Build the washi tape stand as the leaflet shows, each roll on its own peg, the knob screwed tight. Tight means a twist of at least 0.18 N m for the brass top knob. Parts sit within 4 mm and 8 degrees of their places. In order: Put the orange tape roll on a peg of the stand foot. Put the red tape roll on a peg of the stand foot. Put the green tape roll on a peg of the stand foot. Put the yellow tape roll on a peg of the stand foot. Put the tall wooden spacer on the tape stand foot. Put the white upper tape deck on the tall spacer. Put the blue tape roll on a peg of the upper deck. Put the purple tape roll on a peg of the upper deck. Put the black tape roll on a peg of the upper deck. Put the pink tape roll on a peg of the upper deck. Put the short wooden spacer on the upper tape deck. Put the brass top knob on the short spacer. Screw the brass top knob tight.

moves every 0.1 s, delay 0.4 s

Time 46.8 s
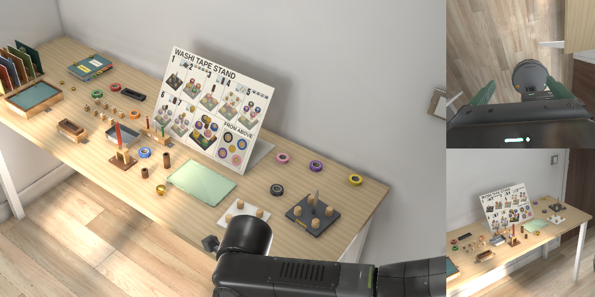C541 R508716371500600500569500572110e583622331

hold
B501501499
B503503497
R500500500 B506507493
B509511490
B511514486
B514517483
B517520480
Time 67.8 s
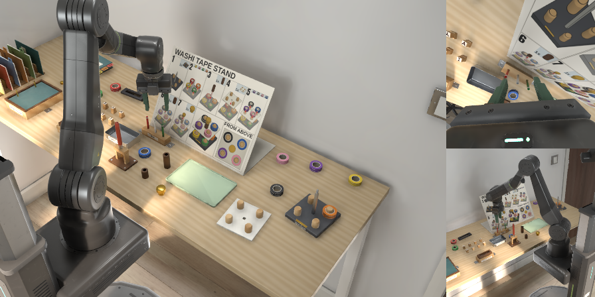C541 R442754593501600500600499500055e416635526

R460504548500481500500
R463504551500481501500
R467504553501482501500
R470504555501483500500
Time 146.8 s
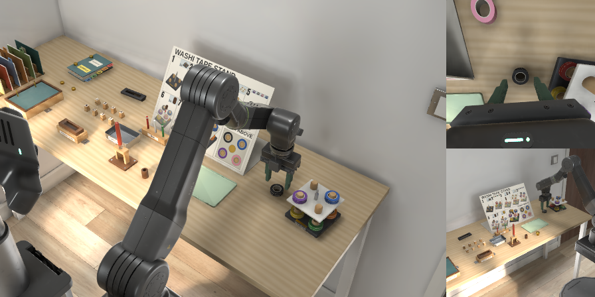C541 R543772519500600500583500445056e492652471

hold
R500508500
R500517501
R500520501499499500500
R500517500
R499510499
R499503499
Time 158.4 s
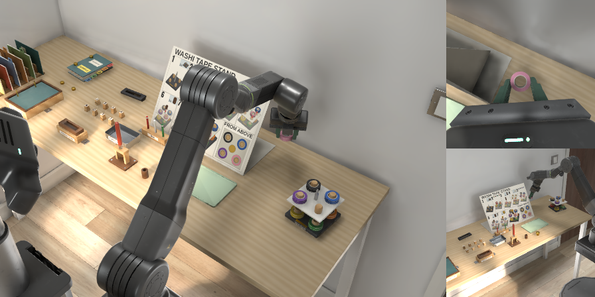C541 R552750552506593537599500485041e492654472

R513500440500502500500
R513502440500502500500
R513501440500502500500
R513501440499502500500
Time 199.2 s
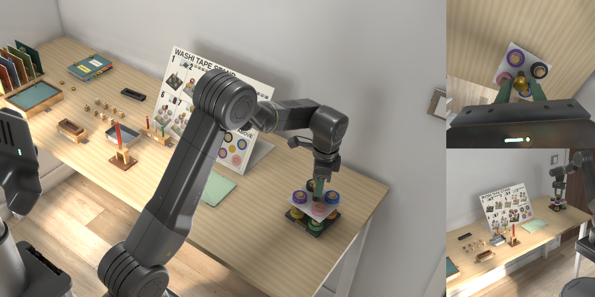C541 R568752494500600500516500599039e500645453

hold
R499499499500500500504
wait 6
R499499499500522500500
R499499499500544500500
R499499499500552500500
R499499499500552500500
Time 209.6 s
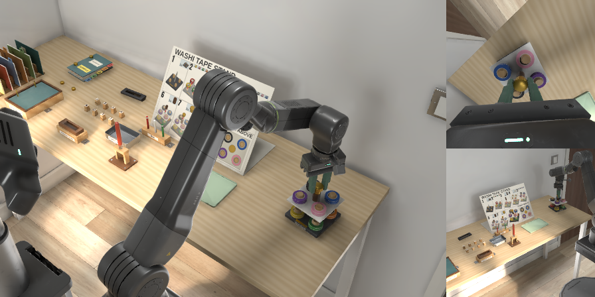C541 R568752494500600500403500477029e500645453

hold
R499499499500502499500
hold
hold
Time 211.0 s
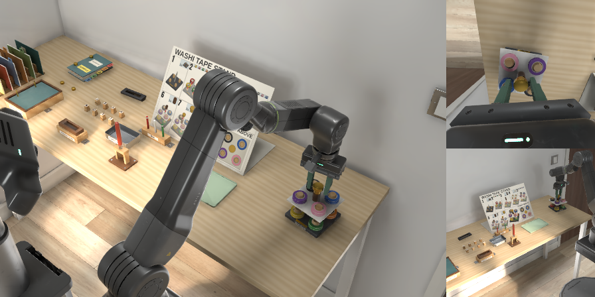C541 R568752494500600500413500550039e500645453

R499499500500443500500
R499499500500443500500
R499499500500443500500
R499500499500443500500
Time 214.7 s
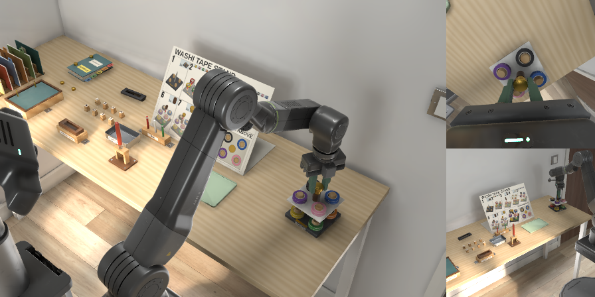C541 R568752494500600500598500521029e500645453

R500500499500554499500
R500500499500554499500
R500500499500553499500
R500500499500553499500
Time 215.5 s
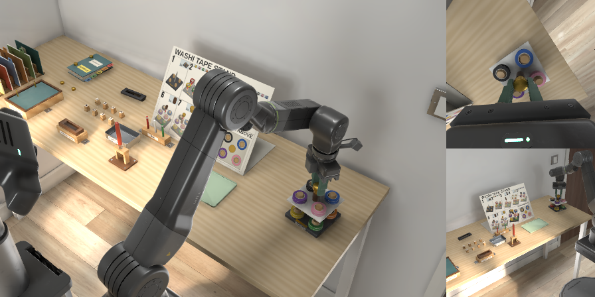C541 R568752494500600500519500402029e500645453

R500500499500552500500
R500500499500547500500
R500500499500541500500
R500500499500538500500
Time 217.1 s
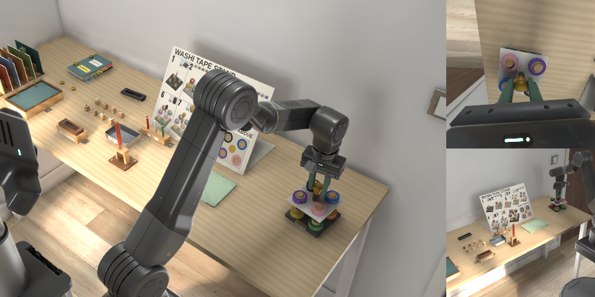C541 R568753494500600500414500550029e500645453

hold
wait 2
R499492500
R499481500
R497471497500497500500
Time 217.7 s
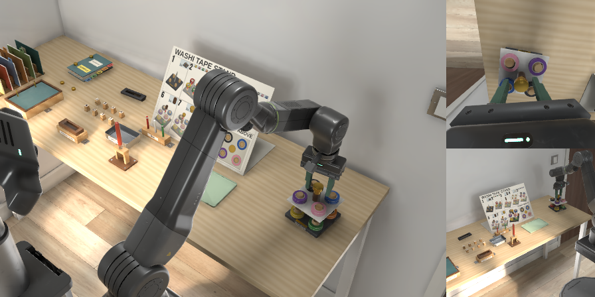C541 R568753494500600500414500551050e500645453

R494466493500491500500
R490469488500482500500
R486476483500472500500
R483481479500466500500
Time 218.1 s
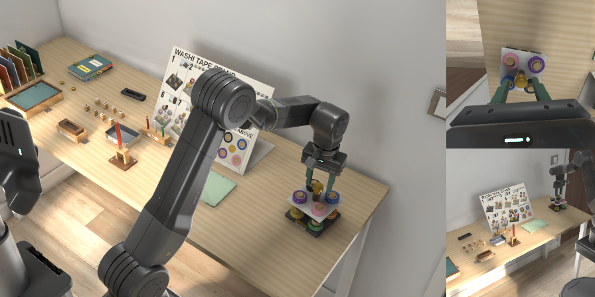C541 R568748494500600500414501551050e499644452

R482483478500465500500
R484486481500468500500
R488489485499475500500
R492493490499484501500
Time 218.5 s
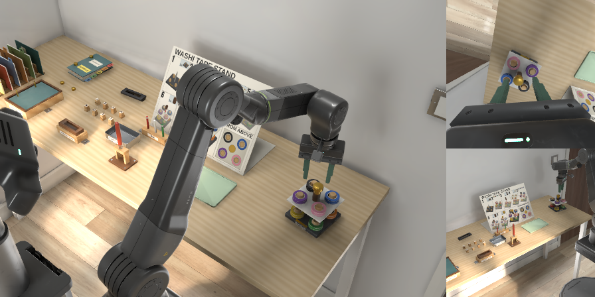C541 R563736488501600500402501521050e493638446

hold
R498499498500499500500
hold
hold
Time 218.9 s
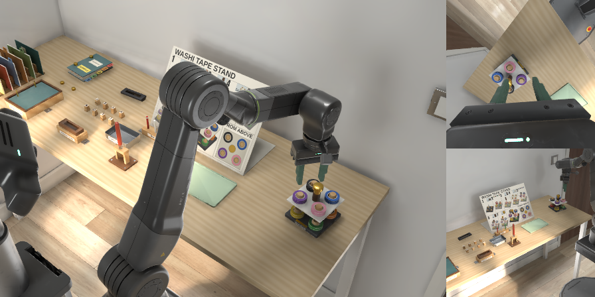C541 R557731481501600500402501479050e486632438

hold
hold
hold
hold
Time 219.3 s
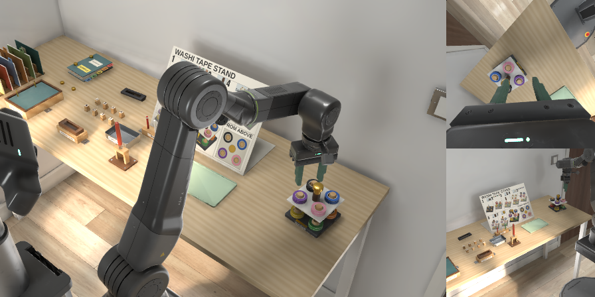C541 R557730480500600500403500476050e485631437

hold
hold
hold
hold
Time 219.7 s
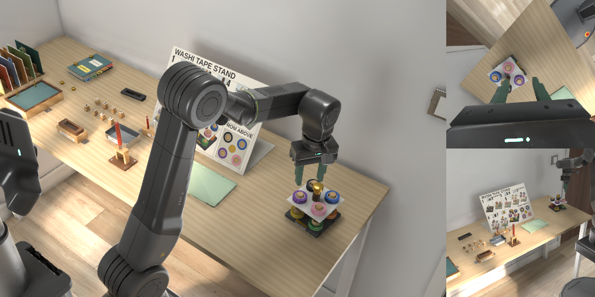C541 R557730480500600500403500476050e485632438

hold
hold
hold
hold
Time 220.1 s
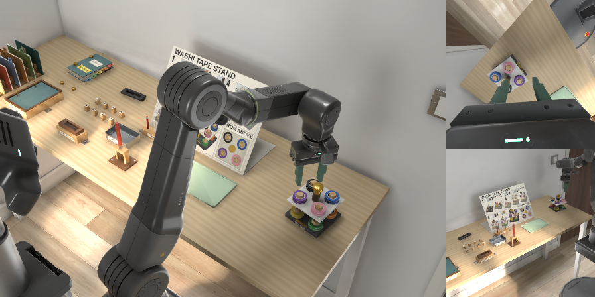C541 R557730480500600500403500476050e485632438

done
